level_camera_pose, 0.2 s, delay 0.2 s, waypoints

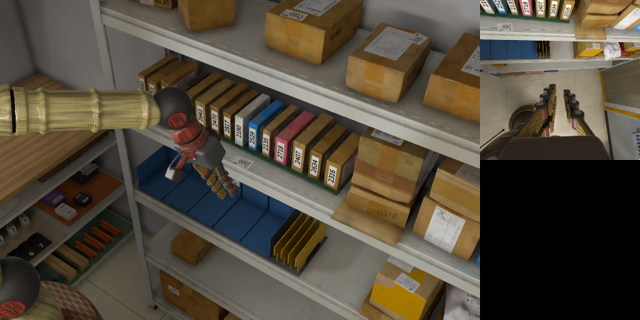R -26 862 868, 37 92 15, 77 -21 -60, 15. Base. Camera 1483, 0 67 75, 100 0 0
R493716467537592515577479440015 B500500500

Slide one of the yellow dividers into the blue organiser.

R481714490540587529578485439015
